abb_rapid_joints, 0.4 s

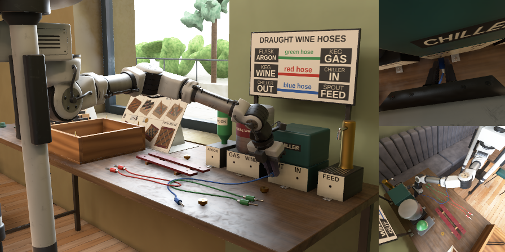R joints -17 96 110 84 -68 -62 -77, 877 -222 51, 48 0 -87, 0 -100 -1, 15. Torso joints 672. Base. Camera -223 -923 454, 70 69 -19, 70 -71 0
MoveAbsJ [-16.9,95.8,109.6,84.2,-68.2,-61.8,-76.9], vmax, fine, tool0;
g_MoveTo 14.8;
Set_torso [672.0];
Set_base [0.0,0.0,0.0];

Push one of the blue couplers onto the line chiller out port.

MoveAbsJ [-15.7,94.7,109.3,80.2,-68.4,-61.1,-74.3], vmax, fine, tool0;
g_MoveTo 0.2;
Set_base [-0.2,0.0,0.0];
